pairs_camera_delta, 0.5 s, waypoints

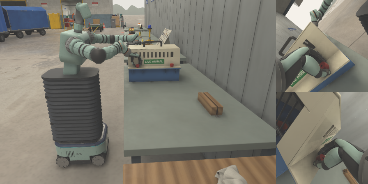R -4 -206 1499, 24 88 41, 92 -34 20, 21, tips 14 19 104, 18 50 105, 4 55 107. L -16 -327 1801, 5 99 14, -10 -13 99, 24, tips 13 -17 105, 18 -52 105, 3 -56 106. Base. Camera 507, -2 -93 -37

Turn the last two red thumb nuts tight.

R: position x=+0 y=+1 z=-3 rotation rx=-0.8 ry=-44.9 rz=-17.4 grip=+13 thumb thumb_x=-2 thumb_y=-3 thumb_z=+0 index index_x=+0 index_y=+11 index_z=+1 middle middle_x=+0 middle_y=+8 middle_z=-1 | L: position x=-2 y=+1 z=-2 rotation rx=-0.6 ry=-45.0 rz=-17.5 grip=+8 thumb thumb_x=+0 thumb_y=+1 thumb_z=+0 index index_x=-1 index_y=-10 index_z=+0 middle middle_x=+0 middle_y=-7 middle_z=+0 | base forward=+0 left=+0 turn_left=+0.0
